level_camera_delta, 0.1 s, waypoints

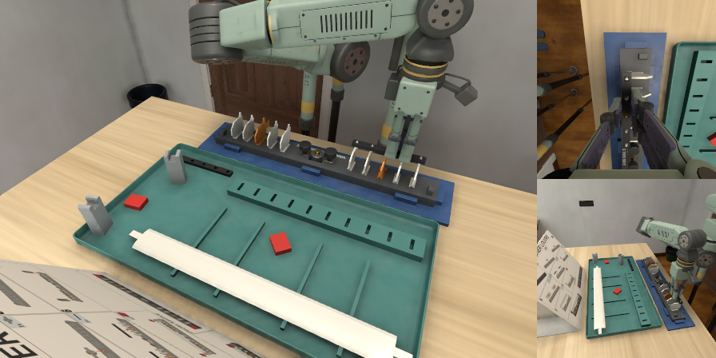R 237 382 502, 0 100 0, -45 0 -89, 13. Base. Camera 468, -2 67 74, 100 2 0

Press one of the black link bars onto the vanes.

R501503500500500499494 B500500500
